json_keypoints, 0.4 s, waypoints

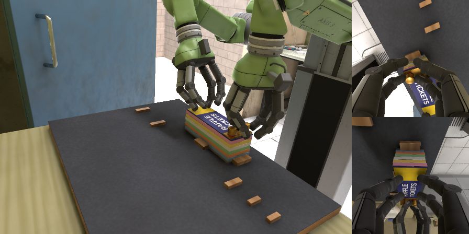R 470 8 999, -3 51 -86, -100 -6 0, 24, tips 18 -20 146, 18 20 146, -18 20 147, -18 -20 147. L 461 143 994, -1 0 -100, 92 -40 -1, 7, tips 18 12 146, 18 -11 146, -18 -15 147, -18 15 146. Base. Camera 838 465 1235, -48 -76 -43, -86 51 6
{"right": {"points": [473.6, -52.6, 1101.8, 491.9, 9.7, 998.5, 447.7, 7.1, 998.6], "thumb": [17.9, -20.0, 146.3], "index": [18.4, 20.2, 146.4], "middle": [-18.4, 19.5, 146.5], "ring": [-18.4, -19.6, 146.5]}, "left": {"points": [461.7, 143.4, 1113.9, 473.4, 138.0, 993.8, 448.3, 148.9, 994.0], "thumb": [18.3, 12.1, 146.0], "index": [18.4, -11.3, 145.9], "middle": [-18.4, -15.2, 147.0], "ring": [-18.4, 14.7, 146.3]}, "base": [0.0, 0.0, 0.000]}

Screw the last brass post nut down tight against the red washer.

{"right": {"points": [473.0, -53.0, 1095.8, 494.7, 9.6, 992.6, 444.0, 6.6, 992.6], "index": [18.4, 27.0, 149.3], "middle": [-18.4, 19.8, 147.0], "ring": [-18.4, -19.8, 147.0]}, "left": {"points": [462.2, 144.2, 1114.3, 479.6, 135.6, 994.3, 444.3, 151.3, 994.3], "thumb": [18.3, 17.0, 147.0], "index": [18.4, -16.5, 146.1], "middle": [-18.4, -17.0, 146.4], "ring": [-18.4, 17.9, 146.3]}, "base": [0.1, 0.0, 0.000]}
